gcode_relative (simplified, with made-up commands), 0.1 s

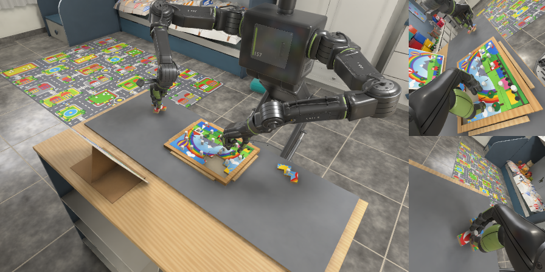R 431 -323 56, 1 0 -100, -39 -92 0, 6, tips 15 35 124, 24 55 125, 7 56 125, -10 40 63, -22 39 58. L 460 100 72, 1 -1 -100, -13 99 -1, 23, tips 15 -28 125, 24 -65 126, 7 -66 125, -10 -40 66, -21 -39 59. Base. Camera 1093 454 732, -60 -47 -65, -63 78 3

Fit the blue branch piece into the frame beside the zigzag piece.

T1 G91 G1 X2.3 Y10.6 Z7.0 A-0.1 B0.2 C4.3 S2.1
T2 G91 G1 X-8.3 Y24.0 Z0.0 A0.2 B0.0 C-0.4 S22.8
